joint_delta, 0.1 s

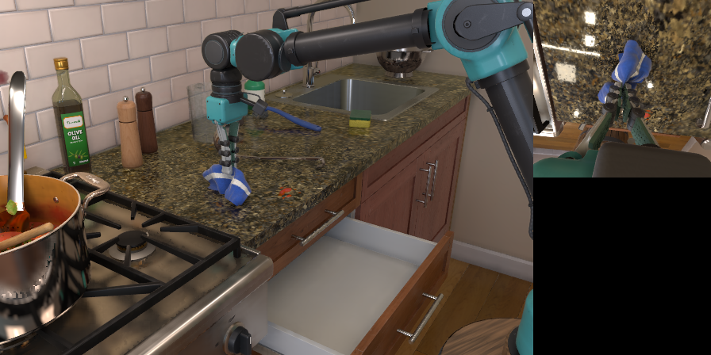R joints -26 31 103 0 90 5, 851 273 978, 0 0 -100, 36 -93 0, 3. Camera -126 761 1414, 79 -47 -39, -51 -86 0

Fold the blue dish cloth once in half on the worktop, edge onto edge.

R500503510500501500497
